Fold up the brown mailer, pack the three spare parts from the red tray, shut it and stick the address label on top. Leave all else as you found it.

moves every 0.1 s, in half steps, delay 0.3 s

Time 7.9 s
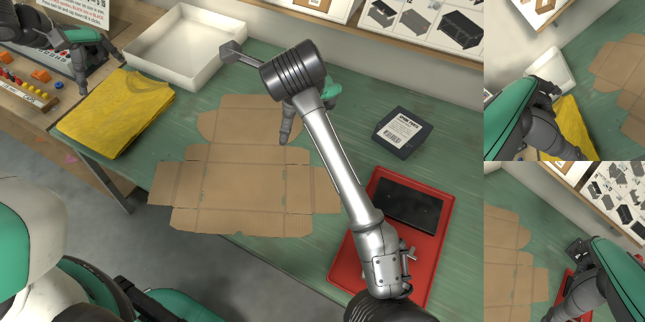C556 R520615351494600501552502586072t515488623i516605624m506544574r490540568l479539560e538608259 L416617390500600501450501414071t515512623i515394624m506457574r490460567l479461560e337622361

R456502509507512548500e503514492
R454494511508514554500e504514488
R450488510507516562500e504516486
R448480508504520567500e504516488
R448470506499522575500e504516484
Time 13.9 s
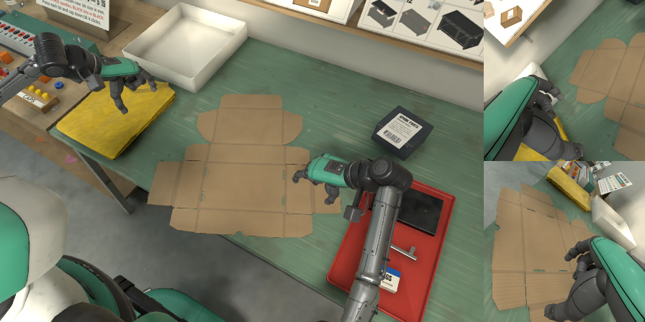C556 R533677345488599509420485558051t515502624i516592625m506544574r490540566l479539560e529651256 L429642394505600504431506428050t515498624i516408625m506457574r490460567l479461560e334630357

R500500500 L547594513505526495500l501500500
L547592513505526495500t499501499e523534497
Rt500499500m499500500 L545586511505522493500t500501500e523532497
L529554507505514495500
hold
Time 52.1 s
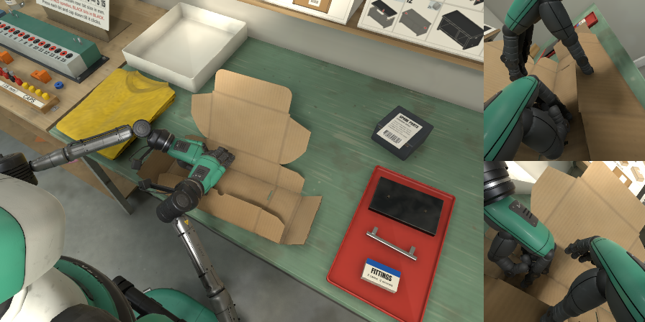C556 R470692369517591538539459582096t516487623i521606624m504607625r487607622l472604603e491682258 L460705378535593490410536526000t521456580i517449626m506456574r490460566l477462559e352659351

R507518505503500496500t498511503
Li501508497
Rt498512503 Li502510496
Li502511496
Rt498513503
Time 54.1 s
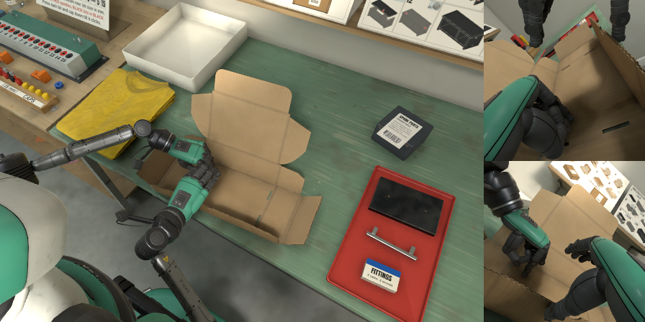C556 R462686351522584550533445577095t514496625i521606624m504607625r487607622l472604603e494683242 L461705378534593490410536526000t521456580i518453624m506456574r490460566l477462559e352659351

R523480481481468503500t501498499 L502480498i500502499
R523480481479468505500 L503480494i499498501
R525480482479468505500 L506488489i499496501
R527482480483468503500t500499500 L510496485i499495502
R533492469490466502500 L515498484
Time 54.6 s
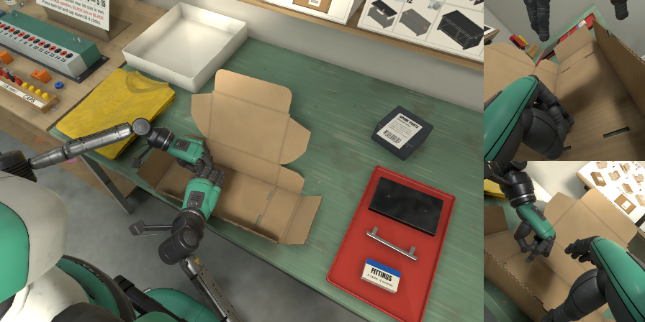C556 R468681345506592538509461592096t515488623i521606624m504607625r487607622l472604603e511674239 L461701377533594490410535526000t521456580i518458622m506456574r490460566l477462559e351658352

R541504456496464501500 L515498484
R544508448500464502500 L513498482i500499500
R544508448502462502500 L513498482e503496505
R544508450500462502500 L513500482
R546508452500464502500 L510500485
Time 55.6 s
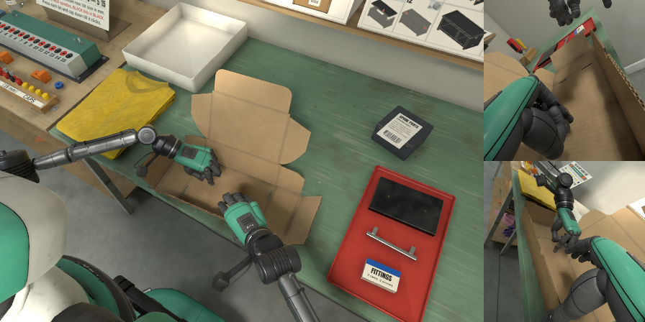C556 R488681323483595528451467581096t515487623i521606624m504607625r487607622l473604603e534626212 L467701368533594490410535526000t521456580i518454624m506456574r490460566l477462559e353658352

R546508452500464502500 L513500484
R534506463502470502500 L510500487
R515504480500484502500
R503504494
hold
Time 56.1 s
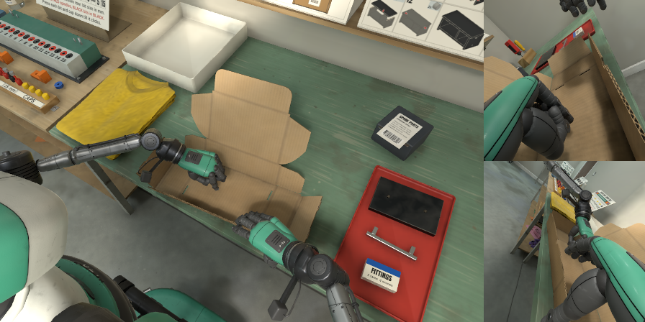C556 R499682312476594524431466564096t515487623i521606624m504607625r487607622l472604603e534618209 L470700364533594490410535526000t521456580i518454624m506456574r490460566l477462559e354659352

hold
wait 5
Rt509505502i500504499m500501500
Rt537527501i502515493m500511498r500505498l499502499
Rt558558487i503523487m500523495r499512496l496506496
Rt550583466i505528480m501537483r497527486l492513490
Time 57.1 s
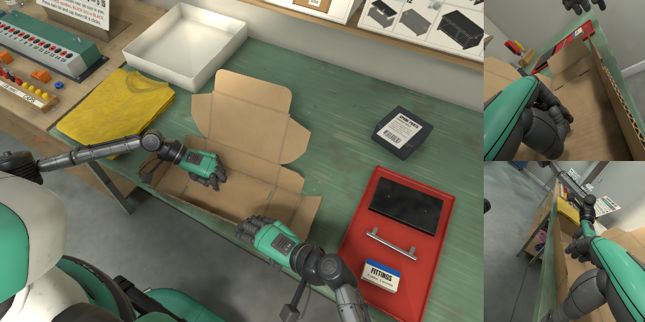C556 R500683311474594522428466561096t515487623i521606624m504607625r487607622l472604603e534618209 L471700364533594490410535526000t521456580i518454624m506456574r490460566l477462559e355659352

Rt510588453i504525479m501533480r496530480l490515487
Rt483563463i503517483m501518487r497520486l491513487
Rt482530481i501506493m500507493r498508493l495509490
Rt489509496i498497503m500499501
Rt495493507i492473520m499476514r500485510l499499500
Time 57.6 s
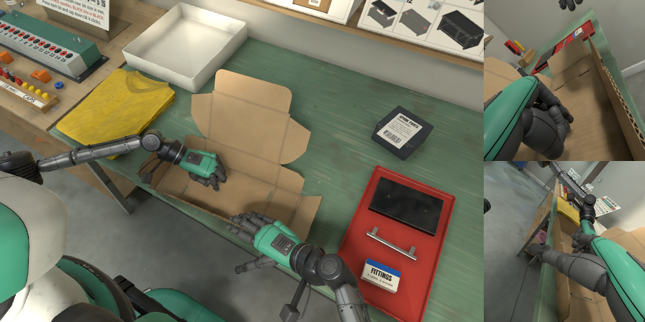C556 R500683311474594522428466561045t575583587i526639603m504647608r484636606l464616593e534618209 L471700364533594490410535526000t521456580i518454624m506456574r490460566l477462559e355659352

Rt491478512i490442527m499423514r502443518l503472516
Rt481464510i493426518m501401477r506409491l511433508
Rt470456499i498441505m503425458r506421457l516424475
Rt472464495m502470460r505458451l512449458
Rt481477493i501487497
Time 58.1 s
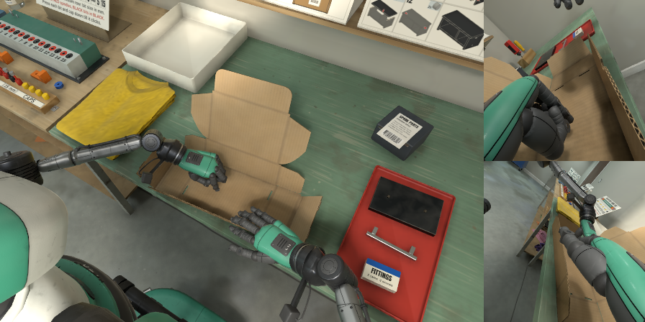C556 R500683311474594522428466561000t553588587i517599626m503596624r484603620l463604601e534618209 L471700364533594490410535526000t521456580i518454624m506456574r490460566l477462559e355659352

Rt493492497i500496499m500498493r500498493
R500500500t497497497m500500495r500500494l501500495
R507526509500498500500t498498499i501496499l500501496 L502508500500498500500
R517562521500496500500 L506522503500496500500
R522584530500494500500 L508532503500494500500
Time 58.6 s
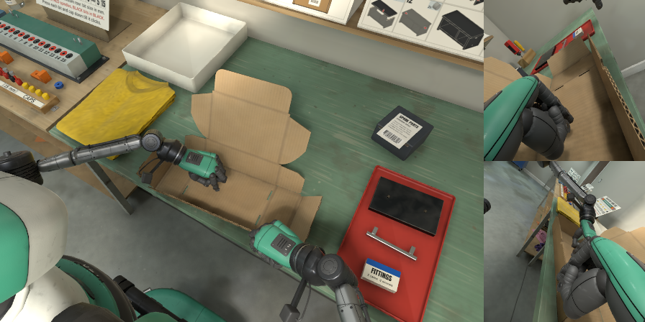C556 R500683311474594522428466561000t523546582i516553626m506543577r490540571l478538563e534618209 L471700364533594490410535526000t521456580i518454624m506456574r490460566l477462559e355659352

R523586532500494500500e494586540 L507534505500492500500
R525554534500496500500 L506524503
R530512539 Li499498501
R533492546498506500500 Li499497501
R528484553497514504500m500499500 Li499497501
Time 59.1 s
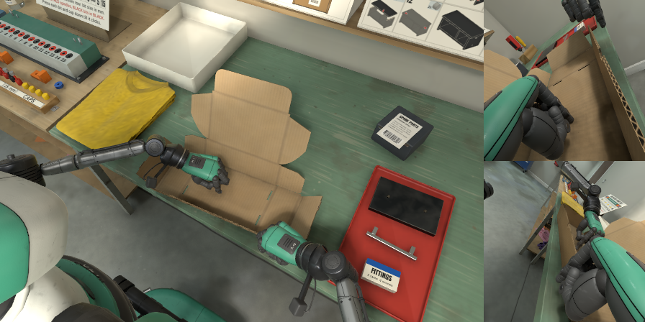C556 R504699316472594521426465558000t521544581i518548625m506544574r490540566l478539560e533636216 L472705365534594491409535523000t521456580i518456623m506456574r490460566l477462559e356661351

R515482557497518506500 Li499494502
R501484557497518508500i500499500
R489488557497516508500 Li498492503
R479494555497518506500i499501500 Li498492503
R470500548497518506500i499502501
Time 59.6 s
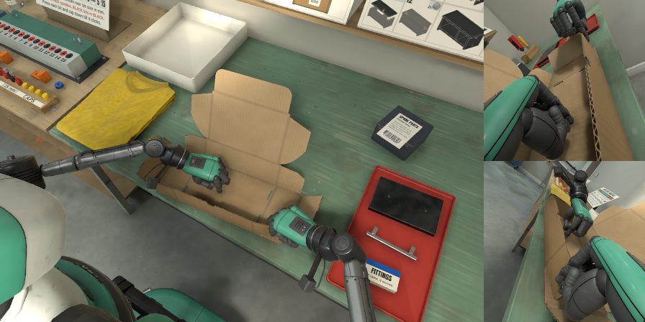C556 R510698328471593522431464563000t521544581i518547624m506543574r490540566l478539560e533644225 L473705365535593491409536522000t521456580i518457623m506456574r490460566l477462559e356661351

R461508541497516508500 Li498491503
R455512529497516508500e498506510
R449512518499518506500i499504501 Li498490503
R446512506499518506500i499503501
R446512496497516508500i499501500 Li498489503
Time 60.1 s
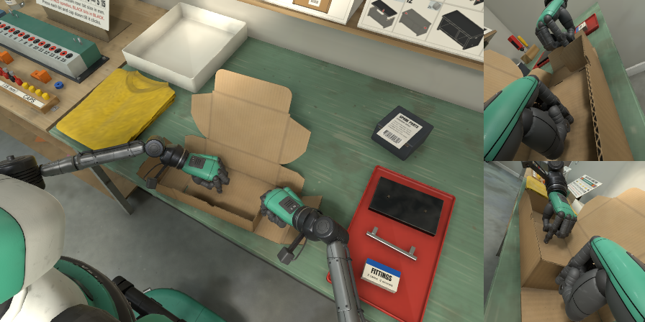C556 R503697341469592523445462574000t521544581i518545624m506543574r490540566l478539560e532649232 L472705365535593491409536522000t521456580i518455623m506456574r490460566l477462559e356661351

R462510494497512506500
Ri499501500 Li498489503
R500502500i499504501
Ri499505502 Li498489503
Ri499505502 Li498488503
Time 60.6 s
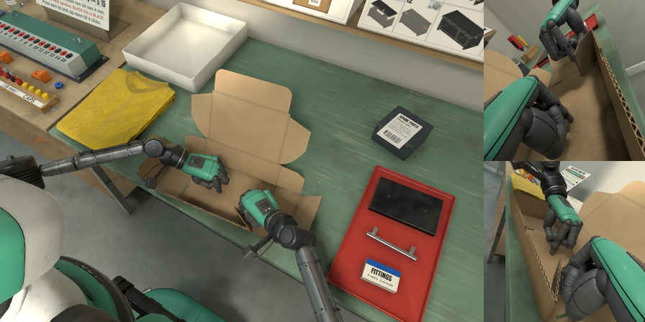C556 R490699342468591526458461582000t521544581i517547624m506543574r490540566l478539560e532649231 L472705365535593491409536522000t521456580i518454624m506456574r490460566l477462559e356661351

Ri500498500
R525498508499508504500 Li498488503
R555492513497518508500i500497499 Li498488503
R566490502494526511500i500498499 Li498488503
R564492490494530513500i500498499
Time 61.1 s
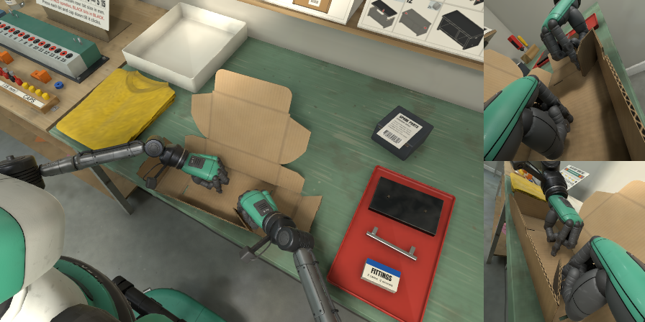C556 R490699342467591527459461583000t521544581i517552626m506543574r490540566l478539560e532648230 L472705365535593491409536522000t521456580i517453624m506456574r490460566l477462559e356661351

R557494472494530511500 Li498489503
R551494461494530511500i500498500
R550490477496530514500i500498500 Li498491502
R553488508494530513500 Li498491502
R556484529494530513500i500501500
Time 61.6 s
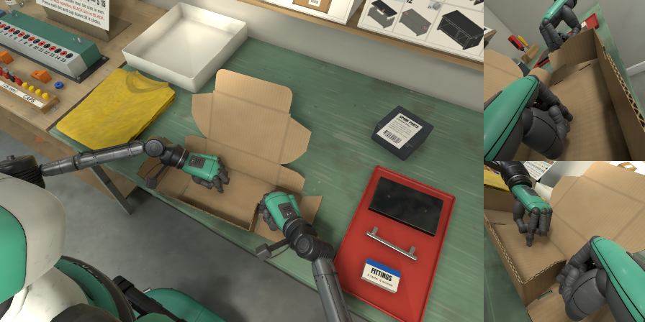C556 R506697339466589531486462592000t521544581i517548624m506543574r490540566l478539560e533640221 L472705365535593491409536522000t521456580i517450625m506456574r490460566l477462559e356661351

R556484533494532513500 Li498492502
R556486533494532511500i500502501 Li498493502
R553488535494530511500
R549496536494532513500e503506523
R543504539494532513500
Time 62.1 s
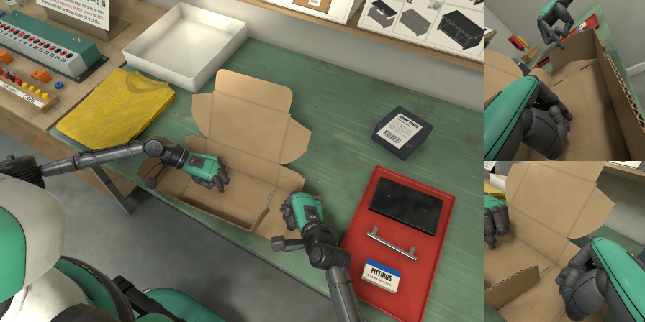C556 R520692342465586537517467593000t521544581i518546624m506543574r490540566l478539560e535636222 L472705365535593491409536522000t521456580i517450625m506456574r490460566l477462559e356661351

R540508541494532513500 Li499494502
R542510541494530511500
R540520555497522508500
R533536572 Li499495501
R523544576
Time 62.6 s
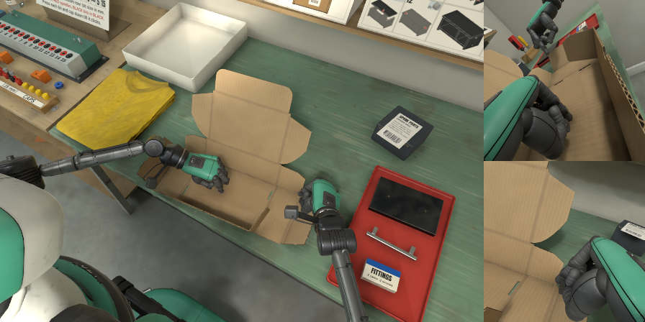C556 R532692352466584543547476585000t521544581i518547624m506543574r490540566l478539560e534642229 L472705365535593491409536522000t521456580i517450625m506456574r490460566l477462559e356661351

R513540571 Li499496501
R485530546
R453516517
R452506484 Li499496501
R465498464
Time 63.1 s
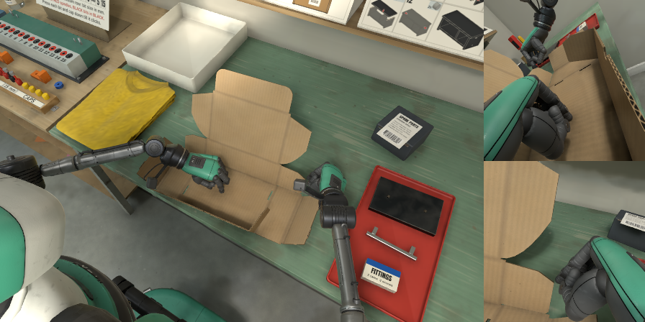C556 R538700368467584544553478582000t521544581i518547624m506543574r490540566l478539560e531650245 L472705365535593491409536522000t521456580i517450625m506456574r490460566l477462559e356661351

R481486453 Li499498501
R477482454 Li500499500
R470480461e506488458 Li500501500
R460480470i499500500e503492466 Li500501499
R451486478e495502477 Li500502499
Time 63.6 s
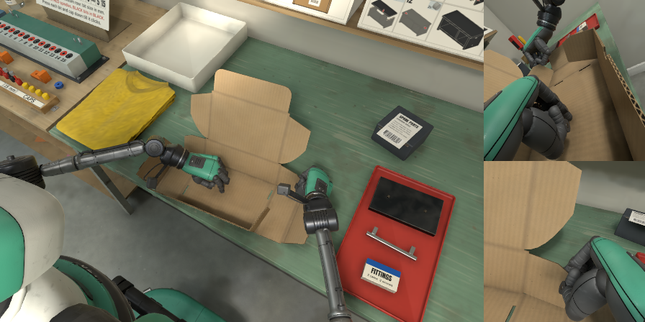C556 R528699362468584544553477582000t521544581i518548625m506543574r490540566l478539560e530652236 L472705365535593491409536522000t521456580i517450625m506456574r490460566l477462559e356661351

R445492487e490510486 Li499498500
R444500497500500502500e486522498 Li500504499
R444508508e482530509 Li501505498
R448512520e481534521 Li501506498
R453512531 Li501507497
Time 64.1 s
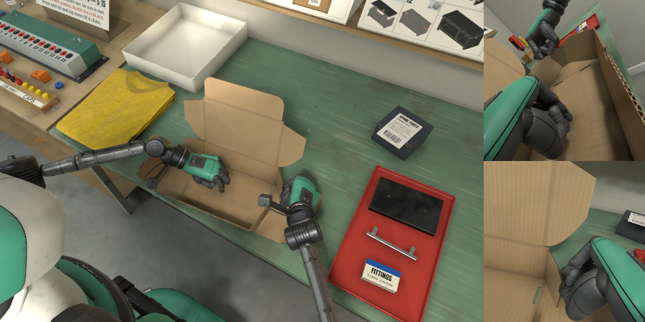C556 R517695356468584544553477582000t521544581i517549625m506543574r490540566l478539560e529653231 L473705365535593491409536522000t521456580i517451624m506456574r490460566l477462559e356661351

R460516538i500499499 Li500503499
R467520545 Li501508497
R480516535i500499500 Li501505498
R493506517 Li501507497
Li501508497
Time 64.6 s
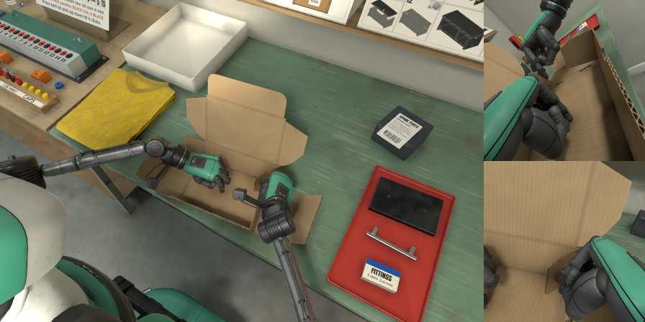C556 R504697362467584544553478582000t521544580i517547624m506543574r490540566l478539560e524661237 L473705365535593491409536522000t521456580i517452624m506456574r490460566l477462559e356661351

Ri500499500
Ri500501500 Li502510496
Ri499502501 Li502512494
R510496485i499502501
R524488461 Li501514494
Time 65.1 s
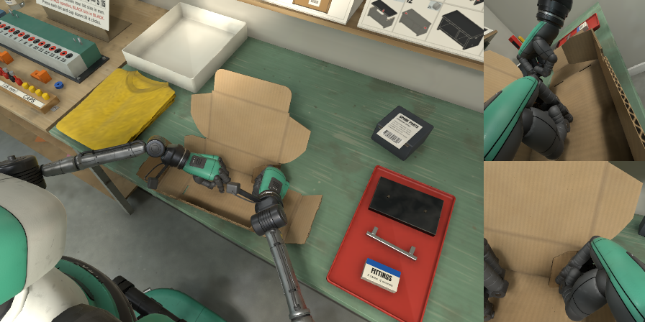C556 R501699366467584544553478582000t521544581i518546624m506543574r490540566l478539560e521664241 L473705365535593492409536522000t521456580i517453624m506456574r490460566l477462559e356661351

R538484451i499502501 Li499511495
R549486459 Li499512494
R558490477i500501500 L494520501501500504500
R564496492
R549498499 Li501508496
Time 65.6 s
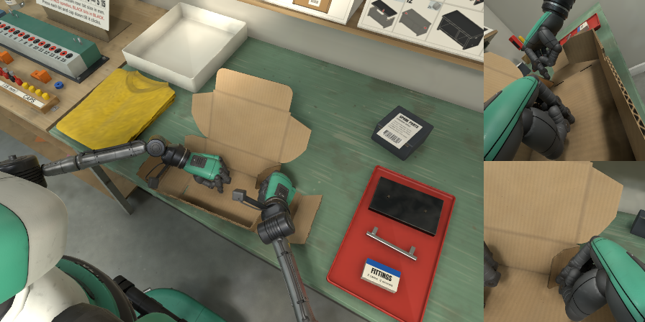C556 R506697359467584544553477582000t521544581i517547624m506543574r490540566l478539560e525660234 L473705365535593491409536522000t521456580i519457623m506456574r490460566l477462559e356661351

Ri500499500
Ri500498500 Li500506497
Ri500499500 Li499506497
Ri500501500 Li500507496
R502500502 L493522503i501505497
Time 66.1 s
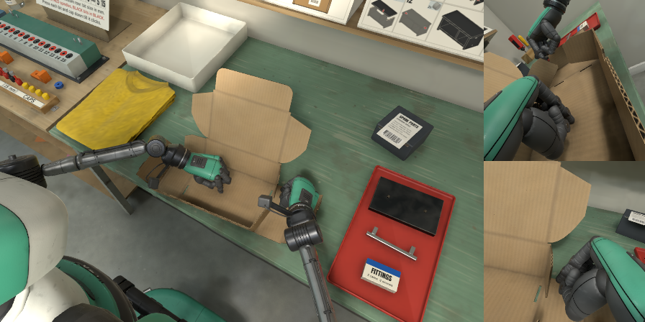C556 R518695355467583544553478582000t521544581i517548624m506543574r490540566l478539560e529652230 L473705365535593492409536521000t521456580i520456623m506456574r490460566l477462559e357661351

R500492498500496498500
R490466484503482492500i500502501
R482442473504470488500i500502501
R481434467504466486500
R486440470506466485500
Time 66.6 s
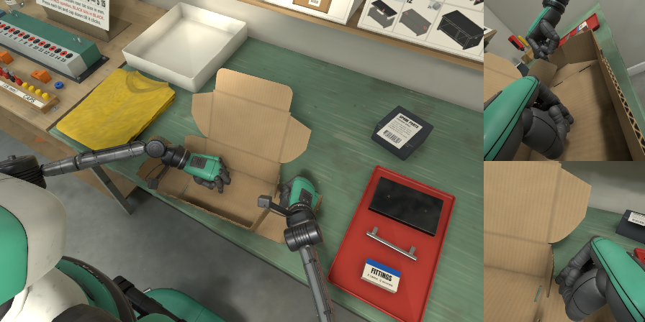C556 R518694354467584544550476583000t521544581i518546624m506543574r490540566l478539560e531649228 L473705365535593491409536522000t521456580i518456623m506456574r490460566l477462559e356661351

R499466478513468484500 Li501507497
R510488485515470484500
R516498488515474484500 Li501508496
R516498490517476484500 Li502509496
R516500490517474482500
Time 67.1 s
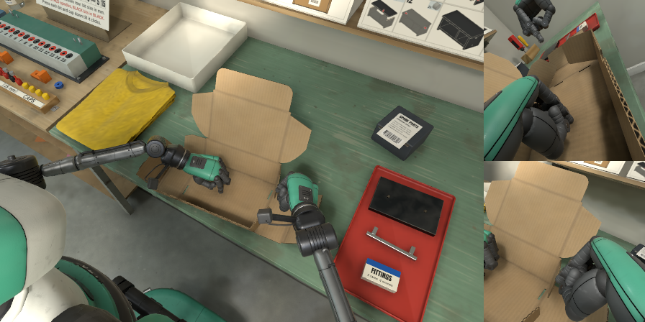C556 R515680346467585541520464591000t521544581i518548625m506543574r490540566l478539560e536634222 L473705365535593492409536522000t521456580i518456623m506456574r490460566l477462559e356661351

R518498489517474480500 Li502509496
R516498488517472482500
R516496488519472483500
R516498488519472481500
R516498488517472480500
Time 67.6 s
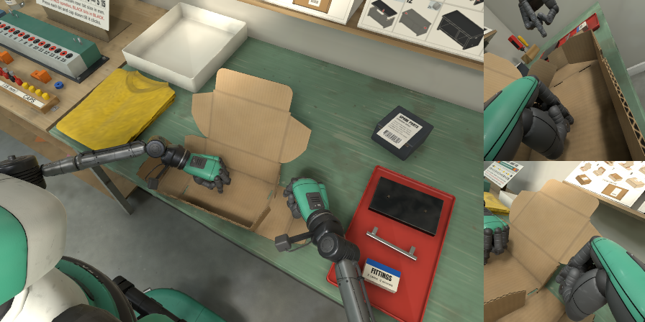C556 R519679343471584546491450586000t521544581i518548625m506543574r490540566l478539560e534636219 L473705365535593492409536522000t521456580i518457623m506456574r490460566l477462559e356661351

R516498488517472480500
R518500489517472480500
R518500489517472482500 Li502508496
R516498488517472482500
R516498488517472480500
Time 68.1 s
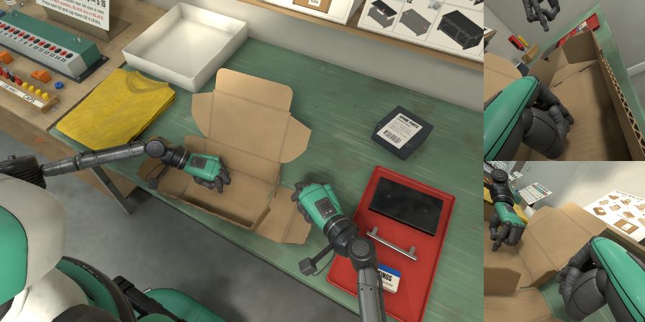C556 R523678340473581552463441572000t521544581i518548625m506543574r490540566l478539560e532641218 L473705365535593492409536522000t521456580i518457623m506456574r490460566l477462559e356661351

R518498491517472480500
R518500491517474482500
R518498491515474482500
R511500494510482489500
R504500501503494496500
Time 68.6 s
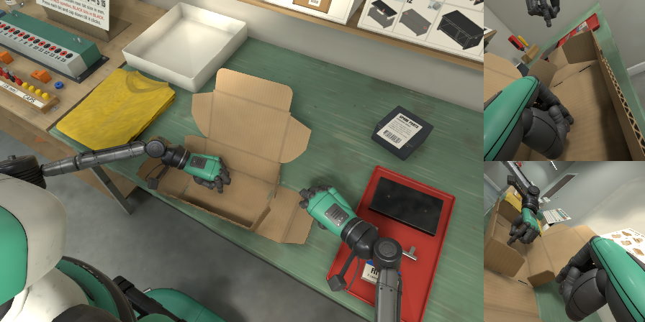C556 R528677336472576559434440546000t521544581i518548625m506543574r490540566l478539560e530648223 L473705365535593492409536522000t521456580i518457623m506456574r490460566l477462559e356661351

hold
hold
R500502502
hold
Rt500501501i499503501
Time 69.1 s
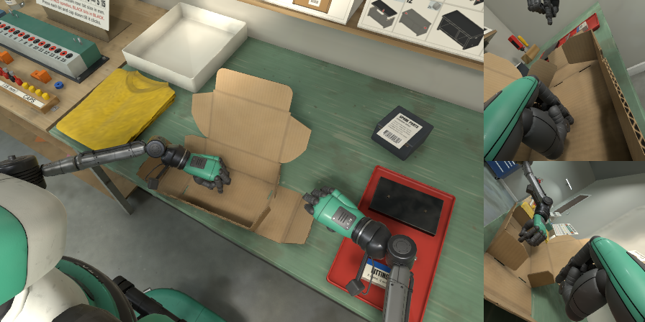C556 R530677334471574561426443535000t521544581i518548625m506543574r490540566l478539560e530649225 L473705365535593492409536522000t521456580i518457623m506456574r490460566l477462559e356661351

Rt499499515i498516504m500501509r500499504
Rt497484536i500530504m499512532r500499521l501497512
Rt495455541i503548500m498541547r498523548l499508536
Rt496450527m498554538r498558551l495539547
Rt497459507i502529495m499546518r498560532l492564530
Ri502516496m500528503r500543508l496553508
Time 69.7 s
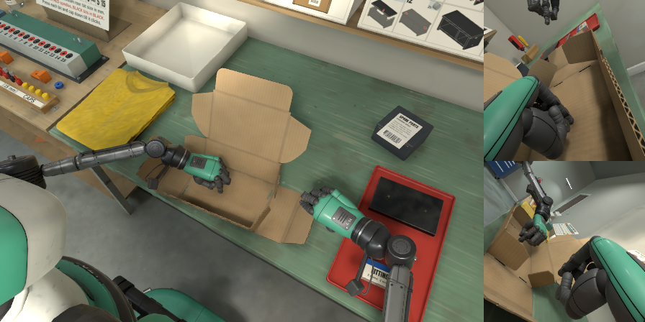C556 R530677334471574561426443535020t518529616i517575629m505555607r490540590l478536575e530649225 L473705365535593492409536522000t521456580i518457623m506456574r490460566l477462559e356661351

Rt500492498i502510497m500513500r500519498l499527494
Rr500509499l501511495
hold
hold
hold
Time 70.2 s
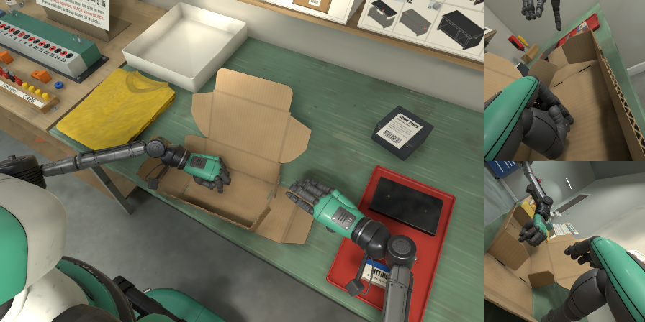C556 R530677334471574561426443535096t515488623i521605624m504606625r488605622l473599605e530649225 L473705365535593492409536522000t521456580i518457623m506456574r490460566l477462559e356661351

hold
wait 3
R519514495503498507500t500511502i500491501m500495500r500495500l500496502
R539526486504494511500t500517502i500485501m500489500r500490500l500492504
R545532483506494513500t500517501i500485501m500487500r500489499l500490505
R543532484506494515500t499513500i500487500m500487500r500490499l500489503
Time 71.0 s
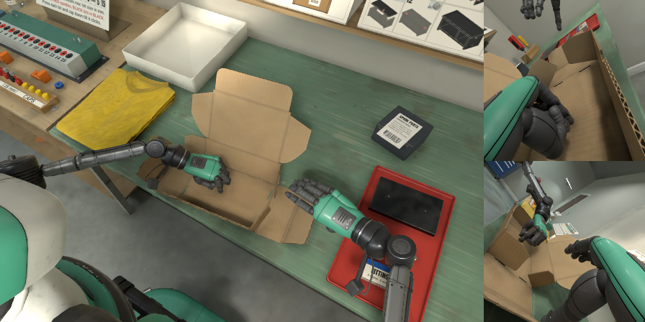C556 R532678334470573561427441534096t515490623i521604625m504605625r488606622l473602604e530649225 L473705365535593492409536522000t521456580i518457623m506456574r490460566l477462559e356661351

R543532484504494515500t499512500i500487500m500488500r500489500l500488502
R541530486504494513500t500514500i500488500m500488500r500487500l500489501
R524520492503496507500t500513500i500488500m500488500r500487500l499488500
R506508499500498502500t500510500i500488500m500488500r500488500l500489500
Rt500509500i500490500m500488500r500488500l500490500
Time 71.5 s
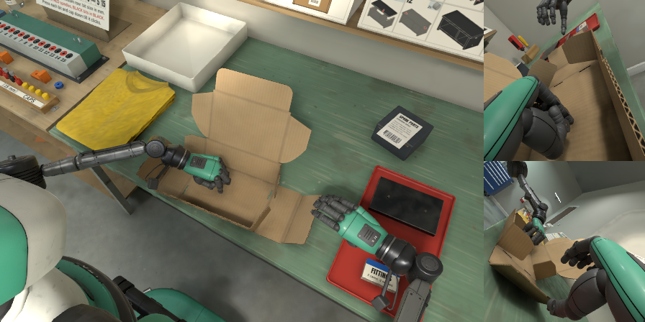C556 R542685329458565563433431527058t515512624i521582625m504587625r488589622l473584609e529654232 L473705365535593492409536522000t521456580i518457623m506456574r490460566l477462559e356661351

Rt500502500i500495500m500489500r500488500l500495500
Rt500502500i500497500m500495500r500495500l500497500
Ri500499500m500501500r500496500
R501500504t501510498i500494499m500499500r500498500
R501500506t500502500i500499500m500498500
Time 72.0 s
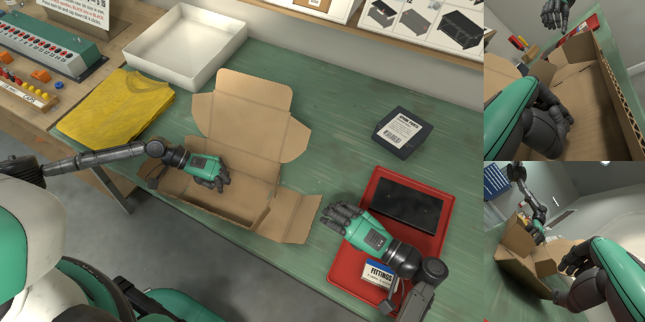C556 R544687328456564563434429526028t515525624i521568625m504569625r488570622l472570609e528655236 L473705365535593492409536522000t521456580i518457623m506456574r490460566l477462559e356661351

Rt501507498i500496499
Rt500497501i500502501
hold
hold
R481516515i500501500
R462532526500498500500
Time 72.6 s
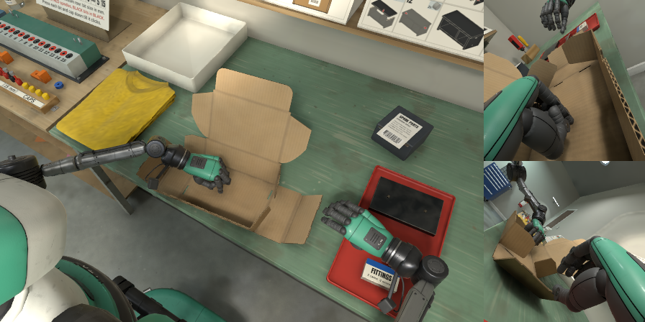C556 R544687328456564563434429526022t515529624i521565626m504567625r488567621l472569609e528655237 L473705365535593492409536522000t521456580i518457623m506456574r490460566l477462559e356661351

R458538526e489516508
R462538522e491512505
R465538519
R469536515
R482522511
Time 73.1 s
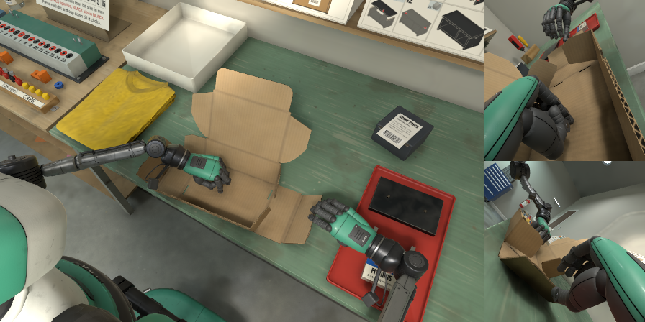C556 R536694333455564562434429525024t515528625i521566626m504567625r488567621l472569609e526659238 L473705365535593492409536522000t521456580i518457623m506456574r490460566l477462559e356661351

R493508505
hold
Rt500503500i500496500m500497500r500497500l500497500
Rt500505500i500494500m500495500r500495500l500495500
Rt500505500i500494500m500495500l500495500
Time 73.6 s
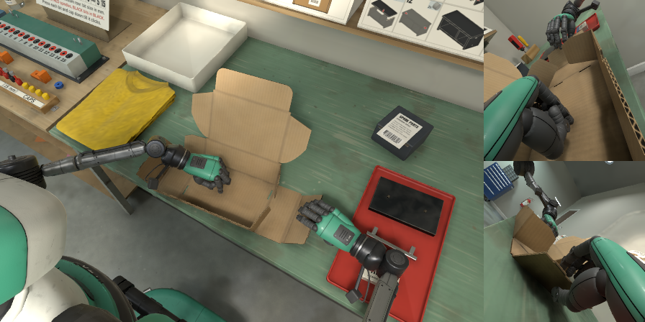C556 R531699335455564562434429525024t515528625i521566626m504567625r488567621l472569609e524661239 L473705365535593492409536522000t521456580i518457623m506456574r490460566l477462559e356661351

Rt500505500i500494500m500495500r500495500l500494500
Rt500505500i500494500m500495500r500495500l500494500
Rt500505500i500494500m500495500r500495500l500494500
Rt500505500i500493500m500495500r500495500l500494500
Rt499500500m500495500r500495500l500494500
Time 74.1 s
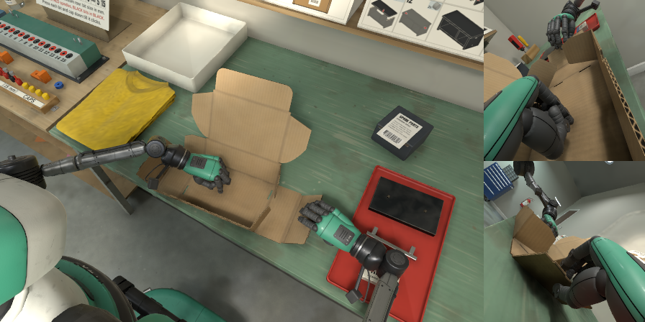C556 R531699335455564562434429525011t515533625i521559626m504561625r488561622l472562609e524661239 L473705365535593492409536522000t521456580i518457623m506456574r490460566l477462559e356661351

R499498504498500498500t500499500i500496499m500495500r500495500
R493478507494500485500t500503499i500496499m500500499r500494500l501495500
R484456510490500472500t502521493i499490496m500497498r500493500l501495500
R478446511487500468500t504536483i498482492m501494496
R472448512487500466500t506543474i497475487m501490495r501493497
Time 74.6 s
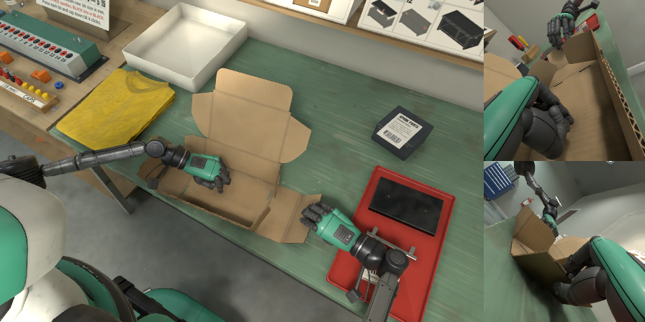C556 R531697336458567561431433526002t516535625i521551626m504553625r488552622l472553610e525660237 L473705365535593491409536522000t521456580i518457623m506456574r490460566l477462559e356661351

R470454514487500466500t506541475r502490495
R467460515487500468500t506541475i498474486
R467466515487500468500
R467470515487500468500e519464505
R467474517489500468500
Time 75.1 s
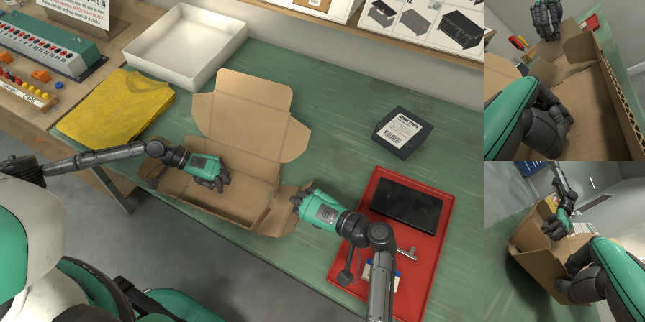C556 R524685338482584552414462533000t516540624i521551626m504552624r487551623l473549610e531649230 L473705365535593491409536522000t521456580i518457622m506456574r490460566l477462559e356661351

R465476517489500466500
R463478517487502466500
R461480518487502466500
R461484518489500466500
R458488520489500468500
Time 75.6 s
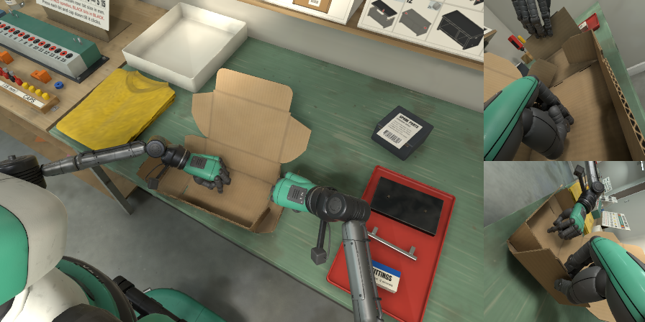C556 R516680342510591541407495535000t516540624i521551626m504551624r487550623l473549609e535643235 L473705365535593491409536522000t521456580i518457622m506456574r490460566l477462559e356661351

R454490521490502472500
R450492523493502479500
R445496526496500487500t505540476i497474487r502490495
R446502524
R465504517i497475487r503488494
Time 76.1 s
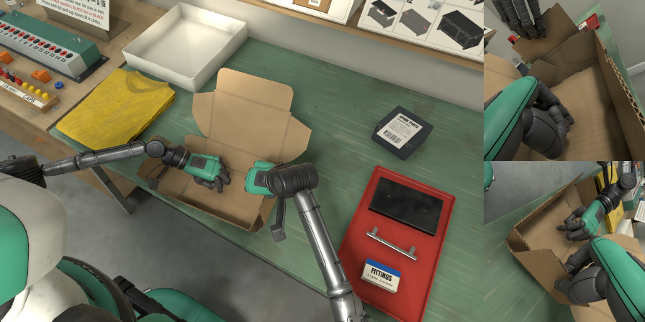C556 R507677346534588532409522535000t516540624i521551626m504551624r487550623l473549609e535643246 L473705365535593491409536522000t521456580i518457622m506456574r490460566l477462559e356661351

hold
hold
hold
R498504502t502523491i498488495m500496498r502493497
Rt500499500i500499500m500499500r499500500
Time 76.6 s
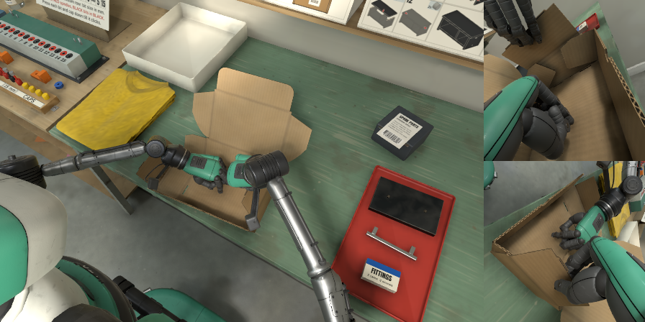C556 R499677350537587531410526534000t515539624i522550626m504551624r487551623l473549609e532645255 L473705365535593492409536522000t521456580i518458622m506456574r490460566l477462559e356661351

Ri500501500m500501500r500501500l500501500
Rt500499499i501501500m500502499r500501499l500502500
Rt500500499i500504501m500503500r500502499l500503500
Rt500500499i500504500m500503500r500503500l500504500
Rt500497500i500509499m500507501r501508499l500511500
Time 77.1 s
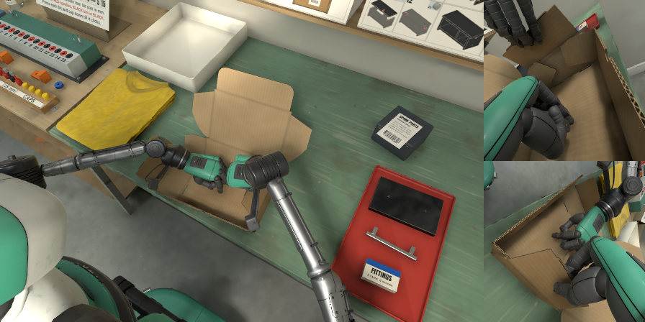C556 R498677350537588531410526534002t515534625i521551626m504552624r486552623l473550609e532645255 L473705365535593492409536522000t521456580i518457622m506456574r490460566l477462559e356661351

Rt500496500i500515499r501508499
Ri500512499m500505501r501507499
Ri500505500l500504500
R506490501499504506500i500498500r500501500 L491514505
R517470497496510516500i500497500 L487498506
